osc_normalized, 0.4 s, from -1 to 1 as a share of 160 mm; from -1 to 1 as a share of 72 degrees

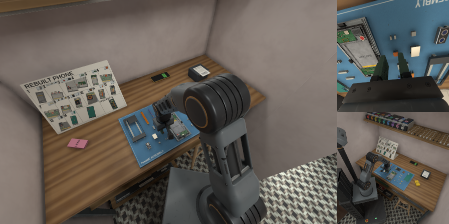R 374 265 56, 1 0 -100, -65 76 -1, 26. Base. Head 10 53. Camera 13 179 696, 60 10 -80, 17 -99 0

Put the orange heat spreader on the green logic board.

[-0.044, 0.012, -0.022, 0.000, 0.000, 0.000, 0.44, 0.000, 0.000, 0.000, 0.000, 0.000]
